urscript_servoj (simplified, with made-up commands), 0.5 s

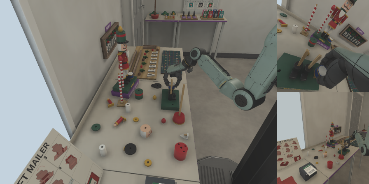R joints 51 0 109 20 -77 -33, 437 -304 85, 0 0 -100, 96 -29 0, 33, tips 19 30 149, 31 83 150, 8 82 150, -13 52 68. Torso joints 732. Base. Camera 443 652 739, 18 -77 -61, -98 -20 -3
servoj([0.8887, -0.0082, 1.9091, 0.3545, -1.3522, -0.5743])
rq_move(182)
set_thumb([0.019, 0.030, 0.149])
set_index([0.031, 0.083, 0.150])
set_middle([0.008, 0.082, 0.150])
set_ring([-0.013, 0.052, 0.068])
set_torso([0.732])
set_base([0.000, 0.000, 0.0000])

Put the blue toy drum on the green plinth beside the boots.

servoj([0.9015, -0.0470, 1.9250, 0.3629, -1.3266, -0.5865])
rq_move(214)
set_thumb([0.021, 0.047, 0.145])
set_index([0.030, 0.075, 0.148])
set_middle([0.008, 0.074, 0.147])
set_base([0.000, 0.000, 0.0001])
